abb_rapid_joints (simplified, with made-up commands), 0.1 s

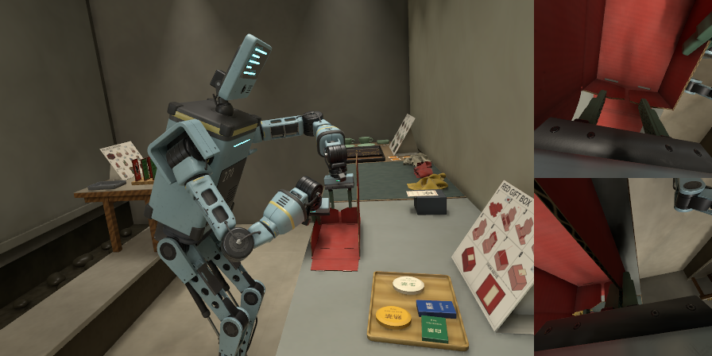R joints 54 17 -41 108 59 -87 142, 424 5 55, -2 62 -79, -100 -5 -1, 3. L joints 120 27 -111 97 -90 70 -17, 504 115 83, 3 0 -100, -100 -5 -3, 57. Torso joints 421. Base. Camera 683 -1320 546, -31 93 -22, 95 29 -11
T_ROB_R: MoveAbsJ [53.7,16.9,-40.6,108.4,59.2,-87.1,142.4], v10, fine, tool0;
T_ROB_R: g_MoveTo 2.7;
T_ROB_L: MoveAbsJ [119.8,26.8,-110.7,97.3,-89.7,70.4,-17.3], v10, fine, tool0;
T_ROB_L: g_MoveTo 57.3;
Set_torso [421.1];
Set_base [0.0,0.0,0.0];

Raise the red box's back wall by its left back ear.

T_ROB_R: MoveAbsJ [53.8,17.0,-40.4,107.9,59.2,-87.2,142.6], v40, fine, tool0;
T_ROB_R: g_MoveTo 42.7;
T_ROB_L: MoveAbsJ [118.6,25.9,-110.9,95.8,-88.6,70.4,-18.0], v100, fine, tool0;
T_ROB_L: g_MoveTo 68.3;
Set_torso [420.2];
